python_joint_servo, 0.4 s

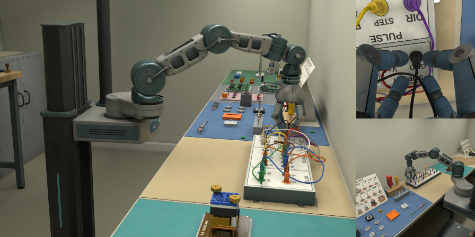R joints 46 -63 53 55 0 71 -16, 667 36 94, 0 0 -100, 84 55 0, 35, tips 0 -27 157, 27 0 157, 0 27 157, -28 0 157. Torso joints 556. Base. Camera 491 -1611 525, -14 96 -24, 99 14 1
arm.servo_j([0.803, -1.107, 0.931, 0.967, -0.004, 1.241, -0.271])
arm.gripper.move(0.035)
arm.move_thumb(0.000, -0.027, 0.157)
arm.move_index(0.027, 0.000, 0.157)
arm.move_middle(0.000, 0.027, 0.157)
arm.move_ring(-0.028, 0.000, 0.157)
torso.move(0.556)
base.move(0.000, 0.000, 0.000)

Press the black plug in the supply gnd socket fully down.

arm.servo_j([0.830, -1.146, 0.801, 0.957, 0.046, 1.363, -0.317])
arm.gripper.move(0.057)
arm.move_thumb(0.000, -0.038, 0.157)
arm.move_index(0.038, 0.000, 0.157)
arm.move_middle(0.000, 0.038, 0.157)
arm.move_ring(-0.038, 0.000, 0.157)
